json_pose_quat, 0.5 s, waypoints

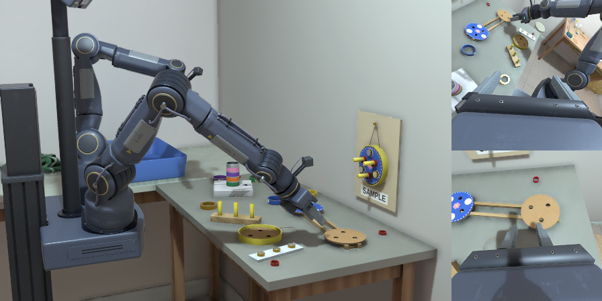R 575 -433 66, 69 7 -72, 9 -100 -1, 39. L 371 37 289, 2 -80 -60, -86 -33 40, 110. Base. Camera -172 -1765 579, 34 92 -21, 94 -35 -1
{"right": {"position": [0.575, -0.433, 0.066], "rotation": [0.020, -0.928, -0.041, -0.370], "gripper": 0.039}, "left": {"position": [0.371, 0.037, 0.289], "rotation": [0.385, 0.782, -0.435, 0.228], "gripper": 0.110}, "base": [0.000, 0.000, 0.000]}

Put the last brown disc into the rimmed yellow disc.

{"right": {"position": [0.636, -0.467, 0.063], "rotation": [0.019, -0.927, -0.047, -0.372]}, "left": {"rotation": [0.385, 0.781, -0.435, 0.228]}}
